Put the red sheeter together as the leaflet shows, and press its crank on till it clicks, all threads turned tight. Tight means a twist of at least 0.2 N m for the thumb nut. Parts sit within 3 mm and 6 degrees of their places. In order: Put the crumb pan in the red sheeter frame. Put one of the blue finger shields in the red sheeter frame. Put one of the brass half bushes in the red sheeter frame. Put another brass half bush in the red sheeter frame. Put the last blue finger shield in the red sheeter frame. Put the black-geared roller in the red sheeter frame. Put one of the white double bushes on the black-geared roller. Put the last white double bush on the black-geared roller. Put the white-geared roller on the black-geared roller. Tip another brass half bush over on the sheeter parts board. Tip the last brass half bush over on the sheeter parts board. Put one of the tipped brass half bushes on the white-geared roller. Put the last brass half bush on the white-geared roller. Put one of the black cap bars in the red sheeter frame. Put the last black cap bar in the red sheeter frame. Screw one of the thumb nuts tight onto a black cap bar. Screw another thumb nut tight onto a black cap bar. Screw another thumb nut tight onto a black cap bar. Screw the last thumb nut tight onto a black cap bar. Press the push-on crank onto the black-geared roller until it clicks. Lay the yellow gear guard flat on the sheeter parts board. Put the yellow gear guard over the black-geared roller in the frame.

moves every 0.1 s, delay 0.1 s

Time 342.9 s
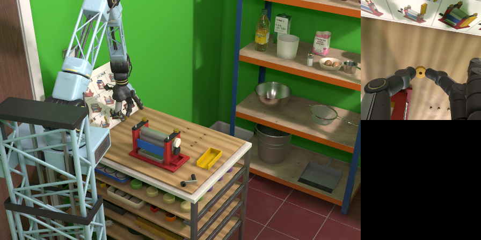C530 R428803779502600502541497591017t500478675i530605672m500519677r470603673e423633721

R525464469499472500500
R525467469499473500500r500498501
R524472470499473501500e522483456
R524477469498472501500e522487458
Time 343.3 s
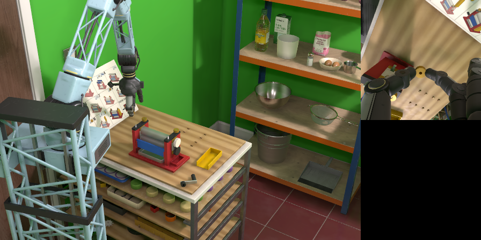C530 R438788767501600502502498600017t500478675i530605672m500519677r470601674e432623702

R525483468498471501500r500498501e521491462
R526489467499470500500e519493465
R527494466499469501500
R528498465499468501500
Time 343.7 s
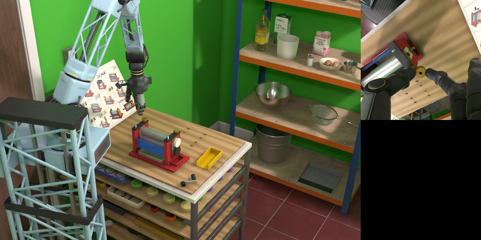C530 R448781754500600501462499593017t500478675i530605672m500519677r470600675e440618686

R528501464499467501500
R528503463500467500500
R528503464500467500500
R528504463499466501500
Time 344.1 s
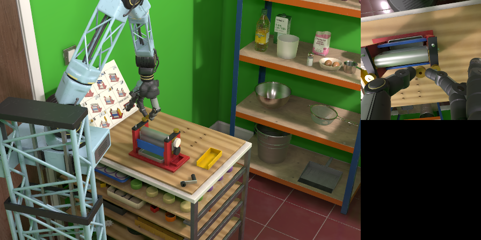C530 R460781740499600501425499566017t500478675i530605672m500519677r470599675e449618672

R529504463499466501500
R530505462500466501500
R529505462500466500500
R527505464500468500500e520510462
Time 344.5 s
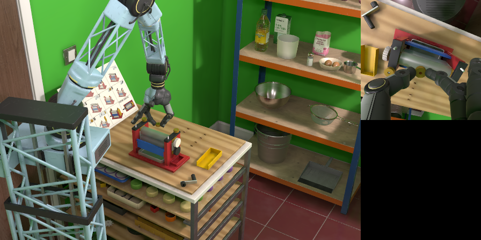C530 R472782725498600500403498524017t500478675i530605672m500519677r470599675e458620658

R523504471500473500500e517509466
R516502480500481501500e512507476
R507501490500490500500
hold
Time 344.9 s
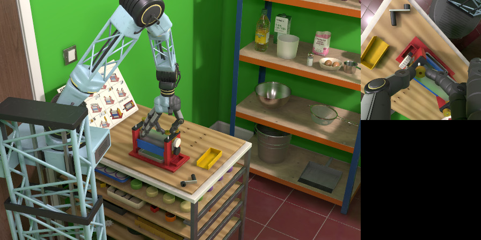C530 R481784713498600500401497486017t500478675i530605672m500519677r470599675e465623645

hold
hold
R501502500500498500500
R500504500500495500500
